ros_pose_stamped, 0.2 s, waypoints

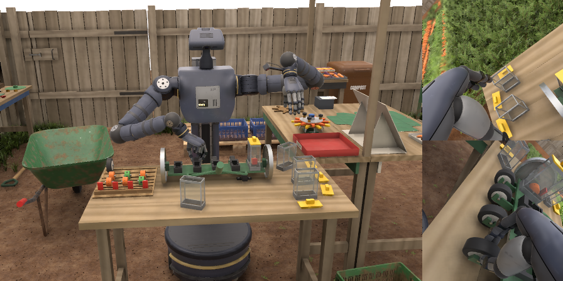R 367 -78 63, 1 2 -100, 10 100 2, 21, tips 15 25 125, 22 61 126, 8 62 125, -10 43 55, -22 42 51. L 466 321 315, 0 0 -100, -100 4 0, 96, tips 15 12 123, 21 -106 124, 4 -106 125, -13 -107 122, -28 -104 102. Base. Camera 2091 -179 750, -94 9 -33, 10 99 -1
right_pose: {position: {x: 0.3671, y: -0.0776, z: 0.0626}, orientation: {x: 0.048, y: 0.999, z: 0.008, w: 0.003}}
right_gripper: {position: 0.0213}
right_thumb: {thumb_x: 0.0146, thumb_y: 0.0252, thumb_z: 0.1249}
right_index: {index_x: 0.0217, index_y: 0.0613, index_z: 0.1264}
right_middle: {middle_x: 0.0078, middle_y: 0.0618, middle_z: 0.1252}
right_ring: {ring_x: -0.0104, ring_y: 0.0433, ring_z: 0.0555}
right_little: {little_x: -0.0220, little_y: 0.0418, little_z: 0.0508}
left_pose: {position: {x: 0.4661, y: 0.3208, z: 0.3152}, orientation: {x: -0.694, y: 0.720, z: 0.002, w: 0.001}}
left_gripper: {position: 0.0960}
left_thumb: {thumb_x: 0.0151, thumb_y: 0.0120, thumb_z: 0.1231}
left_index: {index_x: 0.0211, index_y: -0.1057, index_z: 0.1242}
left_middle: {middle_x: 0.0040, middle_y: -0.1062, middle_z: 0.1253}
left_ring: {ring_x: -0.0125, ring_y: -0.1069, ring_z: 0.1215}
left_little: {little_x: -0.0281, little_y: -0.1044, little_z: 0.1022}
base: {forward: 0.0000, left: 0.0000, turn_left: 0.000}

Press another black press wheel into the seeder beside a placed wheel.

right_pose: {position: {x: 0.3668, y: -0.0777, z: 0.0624}, orientation: {x: 0.047, y: 0.999, z: 0.007, w: 0.002}}
right_gripper: {position: 0.0370}
right_thumb: {thumb_x: 0.0146, thumb_y: 0.0172, thumb_z: 0.1238}
right_index: {index_x: 0.0221, index_y: 0.0739, index_z: 0.1254}
right_middle: {middle_x: 0.0073, middle_y: 0.0724, middle_z: 0.1246}
right_ring: {ring_x: -0.0099, ring_y: 0.0408, ring_z: 0.0585}
right_little: {little_x: -0.0215, little_y: 0.0398, little_z: 0.0528}
left_pose: {position: {x: 0.4662, y: 0.3206, z: 0.3149}, orientation: {x: -0.694, y: 0.720, z: 0.002, w: 0.001}}
